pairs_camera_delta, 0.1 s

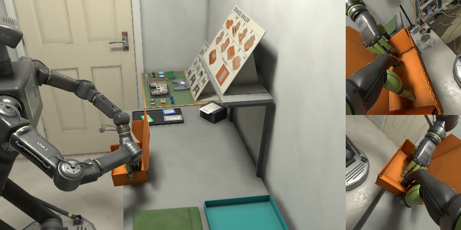R -191 277 1571, 3 89 46, -17 -44 88, 28, tips 15 27 123, 21 70 125, 4 71 125, -12 68 122, -28 70 109. L -225 240 1690, 3 87 50, -34 -46 82, 96, tips 16 13 123, 21 -101 126, 5 -101 124, -13 -105 122, -28 -103 103. Base. Camera 1850, -1 -86 -52

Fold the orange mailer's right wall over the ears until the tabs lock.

R: position x=+2 y=+3 z=-3 rotation rx=+6.5 ry=-0.6 rz=+0.9 grip=-13 thumb thumb_x=+0 thumb_y=+9 thumb_z=-1 index index_x=+0 index_y=-8 index_z=-1 middle middle_x=+0 middle_y=-3 middle_z=+0 ring ring_x=+0 ring_y=-2 ring_z=-1 little little_x=+0 little_y=-1 little_z=+0 | L: position x=-4 y=+13 z=+14 rotation rx=+1.1 ry=-0.6 rz=+0.9 thumb thumb_x=+0 thumb_y=-3 thumb_z=+1 index index_x=+0 index_y=-3 index_z=-1 middle middle_x=-1 middle_y=-2 middle_z=+2 ring ring_x=+0 ring_y=+0 ring_z=+0 little little_x=+0 little_y=+1 little_z=+0 | base forward=+0 left=+0 turn_left=+0.0
